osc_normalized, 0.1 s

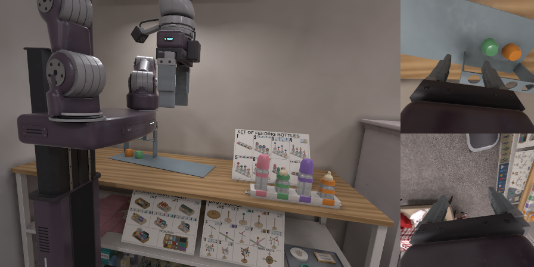R 327 -246 441, 0 0 -100, 0 100 0, 94. L -111 669 148, 1 6 -100, -98 19 0, 72. Base. Camera 457 -680 455, -16 97 -17, 98 17 5

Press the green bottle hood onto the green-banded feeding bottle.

[0.000, 0.000, 0.000, 0.000, 0.000, 0.000, -1.00, 0.000, 0.000, 0.000, 0.000, 0.000, 0.000, -0.53, -0.130, 0.000, -0.001]
